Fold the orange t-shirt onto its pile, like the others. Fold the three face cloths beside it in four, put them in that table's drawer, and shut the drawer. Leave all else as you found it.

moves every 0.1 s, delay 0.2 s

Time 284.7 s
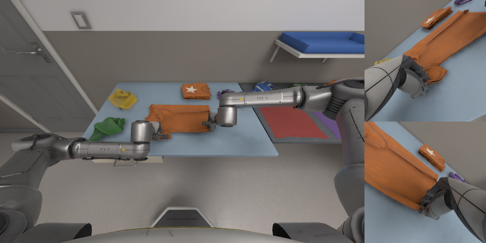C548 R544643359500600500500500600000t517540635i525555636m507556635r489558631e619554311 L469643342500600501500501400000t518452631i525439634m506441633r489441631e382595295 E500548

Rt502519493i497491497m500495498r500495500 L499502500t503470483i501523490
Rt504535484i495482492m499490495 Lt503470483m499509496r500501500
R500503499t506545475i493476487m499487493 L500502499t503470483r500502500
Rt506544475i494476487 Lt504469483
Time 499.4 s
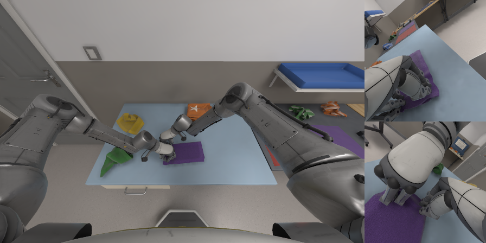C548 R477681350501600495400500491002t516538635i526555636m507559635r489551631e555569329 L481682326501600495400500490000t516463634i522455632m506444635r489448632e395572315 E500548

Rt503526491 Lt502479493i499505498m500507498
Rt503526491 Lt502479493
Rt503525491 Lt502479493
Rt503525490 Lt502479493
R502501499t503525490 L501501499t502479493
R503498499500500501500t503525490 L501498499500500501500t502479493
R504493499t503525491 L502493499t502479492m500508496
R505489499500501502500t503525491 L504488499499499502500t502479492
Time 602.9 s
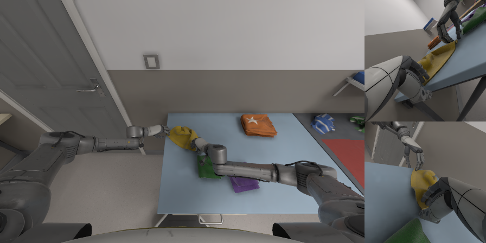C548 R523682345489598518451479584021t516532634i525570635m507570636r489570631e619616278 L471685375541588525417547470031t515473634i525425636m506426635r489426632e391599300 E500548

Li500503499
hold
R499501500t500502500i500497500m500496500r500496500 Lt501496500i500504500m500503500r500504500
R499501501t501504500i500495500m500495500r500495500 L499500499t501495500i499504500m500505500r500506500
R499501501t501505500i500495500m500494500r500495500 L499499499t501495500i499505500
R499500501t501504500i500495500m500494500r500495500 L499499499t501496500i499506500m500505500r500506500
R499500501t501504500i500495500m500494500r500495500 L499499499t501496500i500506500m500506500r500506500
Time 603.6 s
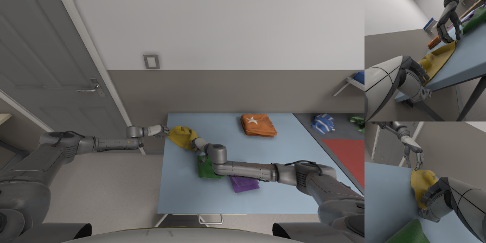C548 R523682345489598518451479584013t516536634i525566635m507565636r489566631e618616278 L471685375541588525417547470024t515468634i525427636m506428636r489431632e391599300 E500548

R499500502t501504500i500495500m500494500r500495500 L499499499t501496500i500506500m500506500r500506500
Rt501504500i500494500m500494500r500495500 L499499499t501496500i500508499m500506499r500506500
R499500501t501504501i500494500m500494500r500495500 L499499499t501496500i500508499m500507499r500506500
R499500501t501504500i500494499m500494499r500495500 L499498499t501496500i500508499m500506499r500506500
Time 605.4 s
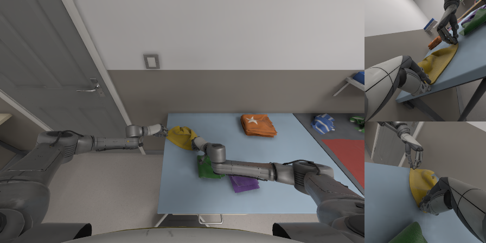C548 R522682347489598518451479584000t518548634i524556636m506551635r489551632e617616279 L471683375541588526417547470000t517457635i525441636m506441637r489449631e390598301 E500548

R500494500t502520492 L500495498499499502500t502484494i498511496m500507497
R499491500498501500500t502520492 L500491498499499502500t502483494
R499488499498501500500t502519492 L501488498499499502500t502482493i498512495
R500488499498501500500t502519492 L501487497499499502500t502480493m499507497
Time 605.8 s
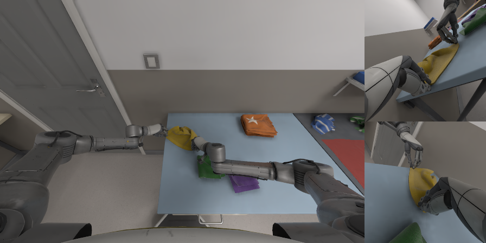C548 R522681346490598517451480585000t518549634i528554636m506549634r489551632e618615280 L471682375539589525417545469000t517457635i525441636m507443636r489449631e388596300 E500548

R500489499t502519492m500496498 L501488498499499502500t502479492i497513495
R500492500499501500500t502519492 L501491499499499501500t502479492
R500495500t502519492 L500495499499499501500t502479492
R500497500t502519492 L500497499t502479492
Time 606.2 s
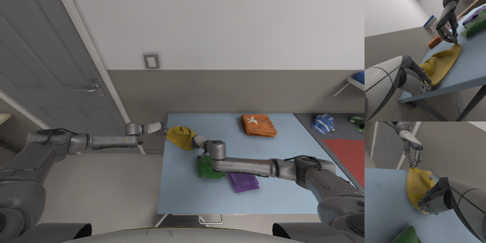C548 R522676346490598515452482586000t518549634i528554636m507549635r489551632e619612282 L471678374536590524416543467000t517457635i526441636m506443636r489449631e386594300 E500548

Rt502519492 Lt502478491i497514494m500507496
Rt502519492 Lt502478491
Rt502519492 Lt502478491
Rt502519492 Lt502478491
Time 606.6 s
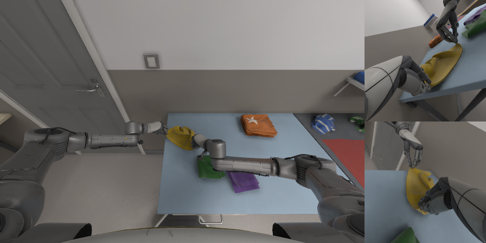C548 R522676346490599514453483587000t518549634i528554636m507550635r489551632e619612282 L471677374535590524416542466000t517457635i525441636m507444636r489449631e386593299 E500548

Rt502519492 Lt502478491
Rt500497500i497498499m500504500r500503500 Lt502478491
Rt499496500i497501500m499506501r500504500 Lt502478491
Ri498501500r500504500 Lt502478491
Rt500500499i499499499 Lt502478491
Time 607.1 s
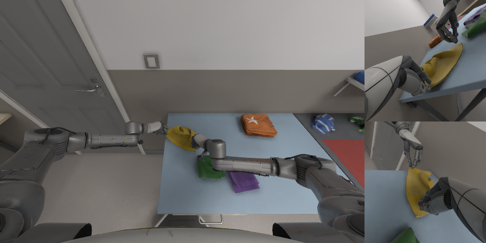C548 R522676346490599514453483587000t518547634i527555636m507551634r489552631e619612282 L471677374535590524416542466000t517457635i526441636m507444636r489449631e386593299 E500548

Rt501503499i499497499m500502501 Lt502478491
Rt501505499i499497499 Lt502478491
R499500500498499498500t500501499i500500499m500502500r500503500 L502499498t502478491
R498501501496499497500t499493500i500507500m500508500r500509500 L504498496500499501500t502478491
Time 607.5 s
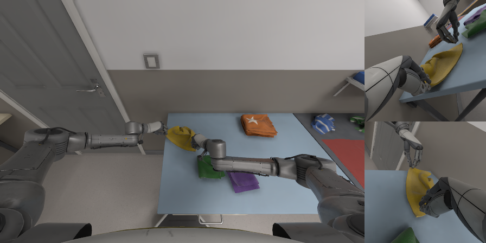C548 R522676346490599514453483587000t518546634i526556636m506555635r489555632e619612282 L471677374535590524416542466000t517457635i526441636m507444636r489449631e386593299 E500548

R497502502494498495500t498486500i501512500m500513501r500512500 L506497495499498502500t502478491
R497503502492498494500t498486500i500513500m500513500r500509499 L507496495499497502500t502478491
R497505502493498495500m500508500r500508500 L507497495499498502500t502478491
R497507501494499496500t499496500i499503499 L505497496499498502500t502478491
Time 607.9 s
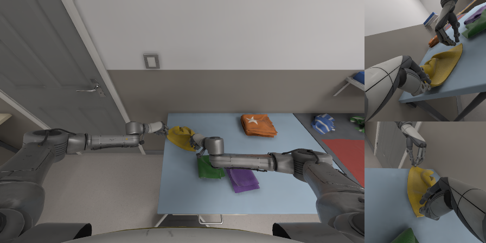C548 R521677347496600506450493586016t516535634i526567636m506567636r489566631e616608289 L473676373533591524416540463000t517457635i526441636m507444636r489449631e385595298 E500548

R498507500496499497500i499500500 L504497496t502478491
R499506500497499498500 Lt502478491
Lt502478491
Re498497505 L501499499t502478491
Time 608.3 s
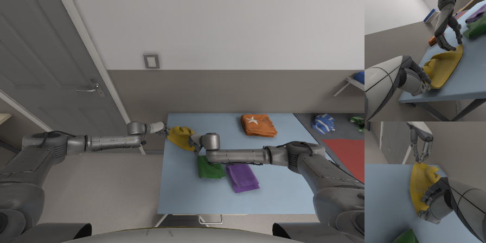C548 R521680347501600499449501586023t515531634i525570635m506570636r488570631e613606293 L474676372530592524416538461000t517457635i526441636m507444636r489449631e385595297 E500548

Rt500501500 Lt502478491
Lt502478491
R500500499 Lt502478491
Lt502478491
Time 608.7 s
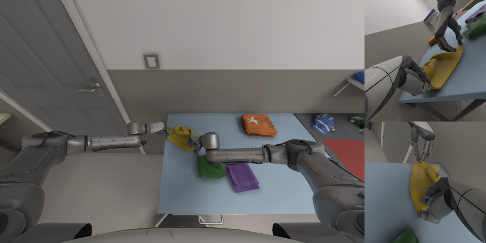C548 R520680348501600499448502586022t515532634i525569635m506570636r488571631e613605295 L474675372531592524416538461000t517457635i526441636m507444636r489449631e385596297 E500548

Lt502478491
Lt502478491
Lt502478491
R501500499 Lt502478491
R501501499 Lt502478491
R500502499 Lt502478491
R500502499 Lt502478491
R500502499 Lt502478491
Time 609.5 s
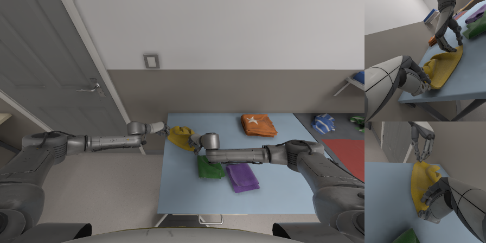C548 R520681347501600498448502586022t515532634i525569635m506570636r488571631e613606294 L474675372531592524416538461000t517457635i526441636m507444636r489449631e385596297 E500548

Lt502478491
Lt502478491
R501501499m501500500 Lt502478491
R501502499 Lt502478491
Lt502478491
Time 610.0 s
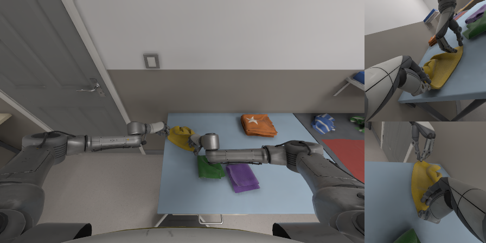C548 R520682348501600499448502586022t515532634i525569635m506570635r488571631e612606294 L474675372531592524416538461000t517457635i526441636m507444636r489449631e385596297 E500548

Ri500501500 Lt502478491
Lt502478491
Lt502478491
Lt502478491
Lt502478491
Lt502478491
Rm500499500r500499500 Lt502478491
R500502499t501503500i500496500m500496500r500495500 Lt502478491
R500502500t501504500m500495500 Lt502478491
R500502500i500496500r500495500 Lt502478491
R500502500t501504500i500496500m500495500r500495500 Lt502478491
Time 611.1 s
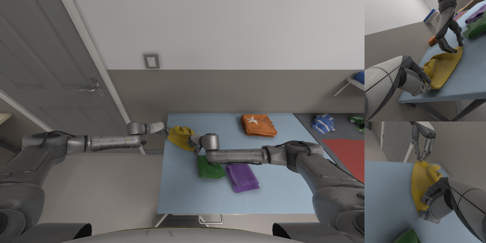C548 R520682348501600499448501586019t516533634i525568635m507567635r488568631e612606294 L474675372531592524416538461000t517457635i526441636m507444636r489449631e385596297 E500548

Ri500496500m500496500r500495500 Lt502478491
R500502500t501503500i500496500m500496500r500495500 Lt502478491
R499502500t501504500i500496500m500496500r500495500 Lt502478491
Ri500496500m500496500r500495500 Lt502478491
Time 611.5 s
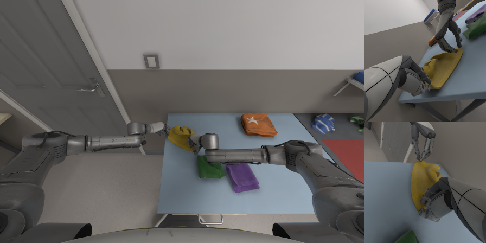C548 R520682348501600499448501586010t516536634i525563635m507562635r489562632e612606295 L474675372531592524416538461000t517457635i526441636m507444636r489449631e385596297 E500548

R500503499t501504500i500496500m500496500r500494500 Lt502478491
Rt501504500i500496500m500496500r500494500 Lt502478491
R500502498t501505500i500496500m500496500r500495500 Lt502478491
Rt501505500i500496500m500496500 Lt502478491
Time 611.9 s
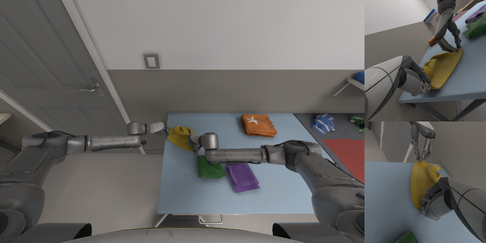C548 R520682349501600499448501586003t517539634i525558635m507558635r489556632e612606295 L474675372531592524416538461000t517457635i526441636m507444636r489449631e385596297 E500548

Rt501505500i500496500m500496501 Lt502478491
Rt501506500i500496500 Lt502478491
Rt501507500 Lt502478491
Rt501507499m500498499 Lt502478491
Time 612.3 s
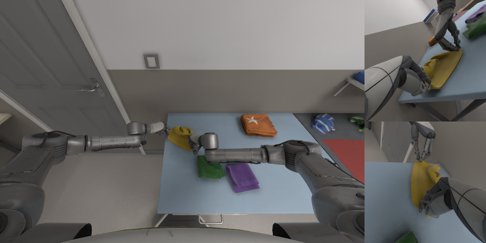C548 R520682349501600499448502586000t517542635i525554635m507553635r489551632e612606295 L474675372531592524416538461000t517457635i526441636m507444636r489449631e385596297 E500548

Rt502514495i498493497m499496498 Lt502478491
Rt503522492i497489496m499494497 Lt502478491
R500502499t503525490i496488495m499493497 Lt502478491
R500502499t503525490 Lt502478491
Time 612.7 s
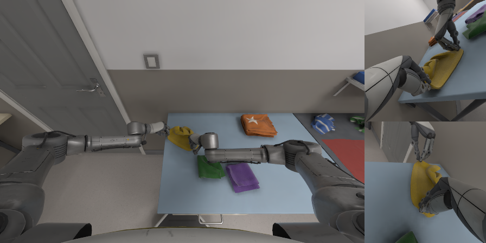C548 R520682349501600499448502586000t517544636i525552635m507552635r489551632e612606295 L474675372531592524416538461000t517457635i526441636m507444636r489449631e385596297 E500548

Rt503524490 Lt502478491
Rt503523490 Lt502478491
Rt503523490 Lt502478491
Rt503523491 Lt502478491
Rt503523491 Lt502478491
R500500499t503523491 L500498499500499501500t502478491
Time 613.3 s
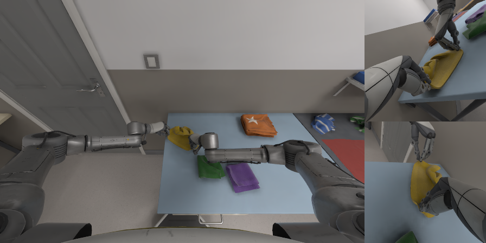C548 R520682349501600499448502586000t518545635i525553635m506549635r489551632e612606295 L474675372531592524416538461000t517457635i526441636m507444636r489449631e385596297 E500548

R501497499499501500500t503523491 L501497499t502478491
R501493499t503523491 L501496498499499501500t502478491
R500489499499501501500t503523491 L501494499499498501500t502478491
R500488499499502501500t503523491 L500493499499498501500t502478491
R501488499t503523491 L501494498498499501500t502478491
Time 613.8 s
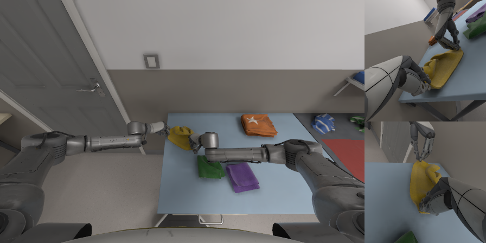C548 R520680348501600497449503586000t518546635i525553635m506548634r489551632e612605295 L474674372529593523416536460000t517457635i526441636m507444636r489449631e384595296 E500548

R501490499499501500500t503523491 L501495499499499501500t502478491
R501492500499501500500t500500499i500501500m500507501r500504500 L500497499499499501500t502478491
L500498498t502478491
Rt500501499i500501500 Lt502478491
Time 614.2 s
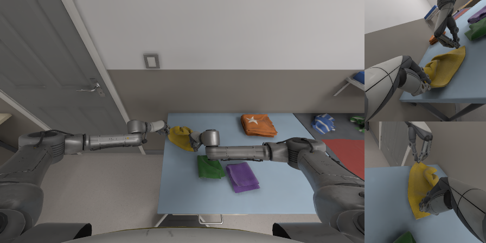C548 R520676348500600496451504587000t518546635i525553635m506548634r489551632e613603296 L474672372527594522416534457000t517457635i526441636m507444636r489449631e383594297 E500548

Rt501504499m500503501 Lt502478491
Rt501506499i500501500 Lt502478491
Rt501505499i500502500 Lt502478491
R500499499t501504499i501502500 Lt502478491
Rt501503499i501503500 Lt502478491
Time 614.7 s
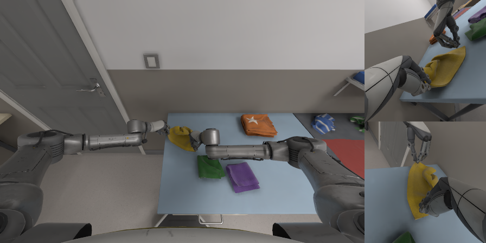C548 R520675349500600496451504587000t517543635i525553635m506555635r488555632e613603296 L474672371527594522416534457000t517457635i526441636m507444636r489449631e383594297 E500548

Lt502478491
Rt501503499 Lt502478491
Lt502478491
Lt502478491
Lt502478491
Lt502478491
Lt502478491
Lt502478491
Lt502478491
Lt502478491
Lt502478491
Rt501503499 Lt502478491
Rt501502499i501504501 Lt502478491
Lt502478491
Rt501503498i501503500 Lt502478491
Rt501504498 Lt502478491
Ri501502500m500499500 Lt502478491
Rt501506499i500502500 Lt502478491
R501498499t501505499i501506502r500501500 L501497499500499500500t502478491
R504496498500501502500t500498499i501509501m501506500r500507500 L503491498499497502500t502478491
R508493497499502504500t498487500i503517501m500514500r500512500 L505484497497495503500t502478491
R513491496498503506500t497481500i501519500m500518500r500516500 L508476496496493504500t502478491
